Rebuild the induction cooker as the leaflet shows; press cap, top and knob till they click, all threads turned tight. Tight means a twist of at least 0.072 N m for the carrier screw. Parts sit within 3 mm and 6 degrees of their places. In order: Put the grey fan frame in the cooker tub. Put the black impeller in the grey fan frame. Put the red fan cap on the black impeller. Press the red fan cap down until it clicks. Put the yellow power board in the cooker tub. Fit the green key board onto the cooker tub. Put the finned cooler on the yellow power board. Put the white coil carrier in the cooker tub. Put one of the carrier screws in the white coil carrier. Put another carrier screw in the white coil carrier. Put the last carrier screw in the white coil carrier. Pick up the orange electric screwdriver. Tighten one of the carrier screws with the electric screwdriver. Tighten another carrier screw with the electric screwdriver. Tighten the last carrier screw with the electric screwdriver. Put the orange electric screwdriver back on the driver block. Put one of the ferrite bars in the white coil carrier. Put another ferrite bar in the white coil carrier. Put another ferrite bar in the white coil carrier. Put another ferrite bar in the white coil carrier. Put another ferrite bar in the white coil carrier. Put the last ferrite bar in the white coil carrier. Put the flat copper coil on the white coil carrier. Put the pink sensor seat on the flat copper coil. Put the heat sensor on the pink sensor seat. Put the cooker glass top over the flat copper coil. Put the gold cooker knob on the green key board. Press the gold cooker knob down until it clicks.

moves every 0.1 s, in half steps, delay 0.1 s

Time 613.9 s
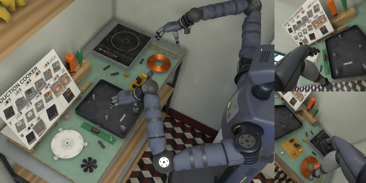C552 R567778559500600500403500525096t515488623i521606624m504606625r487607622l472604602e669725574 L512797462500600500597500475096t515512623i521394624m504394625r487393622l472396602e553782384

hold
R495508489500498500500
R485520474500496500500
R475534455500492500500
R465546440500490500500
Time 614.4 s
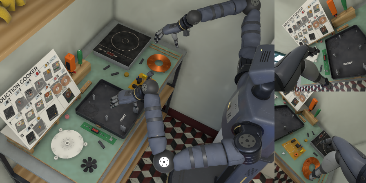C552 R566780556500600500403500524096t515488623i521606624m504606625r487607622l472604602e667723573 L512797462500600500597500475096t515512623i521394624m504394625r487393622l472396602e553782384

R458554429500490500500
R456558426500488500500
R458558425500488502500
R458558427500488502500
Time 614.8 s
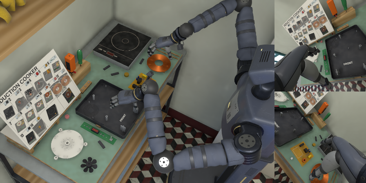C552 R556793540501600501401501515096t515488623i521606624m504606625r487607622l472604602e651716569 L512797462500600500597500475096t515512623i521394624m504394625r487393622l472396602e553782384

R458558427498488502500
R456556426498488500500e411524484
R461554433500490500500e421538491
R466554444500490502500
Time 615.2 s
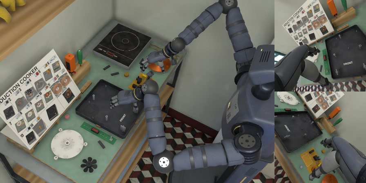C552 R548805524501600500400501506096t515488623i521606624m504606625r487607622l472604602e632717564 L512797462500600500597500475096t515512623i521394624m504394625r487393622l472396602e553782384

R476548463
R490542481
R497526494
hold
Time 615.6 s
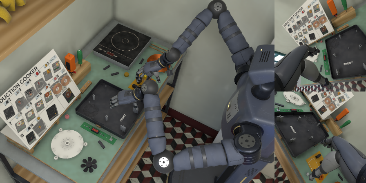C552 R544815517501600500400501502096t515488623i521606624m504606625r487607622l472604602e620723562 L511797462500600500597500475096t515512623i521394624m504394625r487393622l472396602e553782384

R500502500
R500500500500498500500
hold
hold
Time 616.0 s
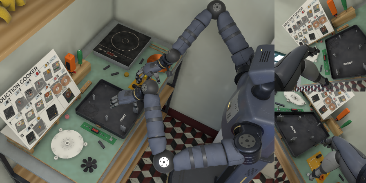C552 R543816517500600500400500502096t515488623i521606624m504606625r487607622l472604602e619724562 L512797462500600500597500475096t515512623i521394624m504394625r487393622l472396602e553782384

hold
B505500499
B516500496
B531500492
B544500489
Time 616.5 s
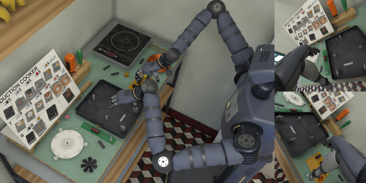C552 R542815518500600500400500502096t515488623i521606624m504606625r487607622l472604602e617724563 L510796463499600500597501475096t515512623i521394624m504394625r487393622l472396602e550782385

B553499486
B557499485
B555499487
B547500489
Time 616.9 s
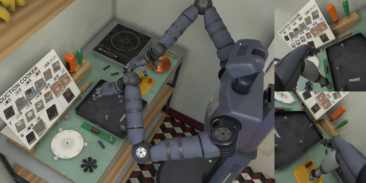C552 R523816529500600500400500506096t515488623i521606624m504606625r487607622l472604602e602724570 L489797475500600500596500471096t515512623i521394624m504394625r487393622l472396602e528782395

B534500491
R506496497 B519500495
hold
hold
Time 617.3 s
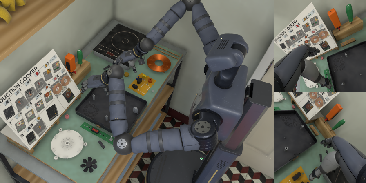C552 R510816537501600500400501508096t515488623i521606624m504606625r487607622l472604602e590724575 L475798483501600500595499469096t515512623i521394624m504394625r487393622l472396602e512782402

hold
hold
hold
hold
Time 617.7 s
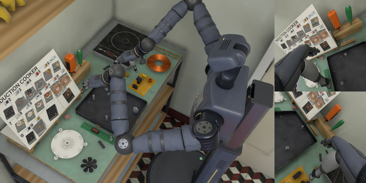C552 R512815536500600500400500508096t515488623i521606624m504606625r487607622l472604602e590724575 L476797483500600500595500469096t515512623i521394624m504394625r487393622l472396602e512782402

hold
hold
hold
Li501500500r500508501l500501501
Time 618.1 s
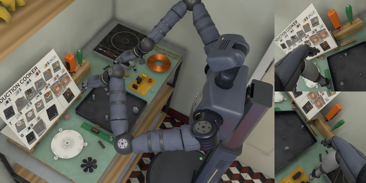C552 R512816536500600500400500508096t515488623i521606624m504606625r487607622l472604602e590724575 L476797483500600500595500469096t515512623i521394624m504394625r487393622l472396602e512782402

Li502500500m501500500r500538496l502520507
Li502500500m502500500r502562471l505552498
Lr502552450l507561471
Lr503524452l505539452
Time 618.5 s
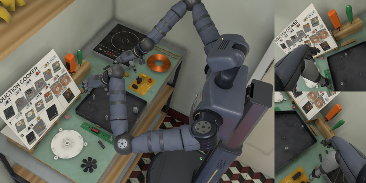C552 R511816536500600500400500508096t515488623i521606624m504606625r487607622l472604602e590724575 L476797483500600500595500469096t515512623i523395624m505394625r487436614l474422609e512782402

Ll502512463
Ll500500486
Ll501500498
R509500511500504500500 L508506499t500492501i500511501m500508500l500499497
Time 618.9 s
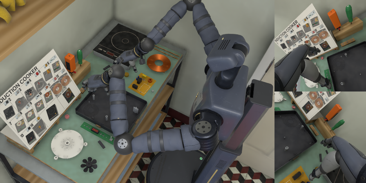C552 R511816536500600500400500508096t515488623i521606624m504606625r487607622l472604602e590724575 L476797483500600500595500469096t515512623i523394624m506394625r490460567l479462562e512782402

R525500529500510500500 L525514497498502498500t500488501i500515501m500512500l500499497
R542500551500516500500 L539524494498504496500t500487501i501513500m500512500
R560500571500524500500 L545526493498506496500t500488500i501511500m500512500
R569500585500528500500 L547528493498506496500t500487500i500512500m500512500
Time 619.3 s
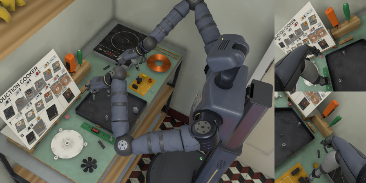C552 R516816542500600500401500515096t515488623i521606624m504606625r487607622l472604602e596725579 L480800482501600499595498467078t515501624i523409625m506405625r490460566l478461560e512784401

R570500589500528500500 L547530493498504496500t500488500i500512500m500512500
R570500589500528500500 L547532493498504496500t500488500i500512500m500512500
R570500587500530500500 L545530493498504496500t500490500i500512500m500512500
R570500587502530498500 L547530493496506496500t500491500i500505500m500512500
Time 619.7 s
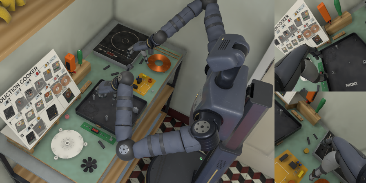C552 R531816561500600499406500535096t515488623i521606624m504606625r487607622l472604602e617730587 L490806481504600498593496464048t515486624i524424625m506420625r490460566l479461560e514790398

R572500589502528498500 L547530491496506496500t500491500i500505500m500505500
R567502582502526498500e612606509 L545528493498504496500t500497500m500504500
R556504569500524500500e597644499 L541524495498504496500t500497500
R546510558500520498500e572656486 L537524494498504496500t500496499i500503499m500504499r500500499
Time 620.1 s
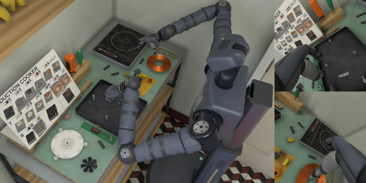C552 R545816579499600500416499554096t515488623i521606624m504606625r487607622l472604602e641747590 L500813479507600497592492461029t515475625i524432626m506431625r490460566l479461560e517794396

R532522540500512498500e542612483 L539528492498504496500t500498500i499500500m500501500
R518530522502506498500e518554488 L543530493498504496500i500499500
R509522509e507518495 L545530491498504496500
Re502506498 L545530491498506496500
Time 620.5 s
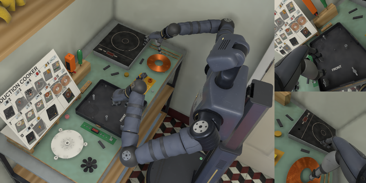C552 R552820588500600499421500562096t515488623i521606624m504606625r487607622l472604602e652771587 L509818478509599495590490458025t515473624i523433625m506433625r490460566l479461559e519798395

L547530493496506496500
L547530493496504496500
L545530493498504496500e511514495
L543532493498506496500
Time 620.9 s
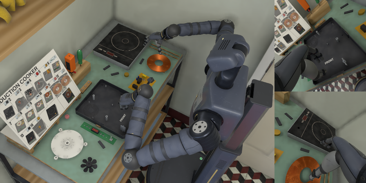C552 R553821588500600500422500562096t515488623i521606624m504606625r487607622l472604602e652772587 L519825477512599493588486455026t515474624i524432625m506433625r490460566l479461559e521803394

L537532494498504496500
R500500500 L529534495498502496500
L520532498
L512528499500502500500
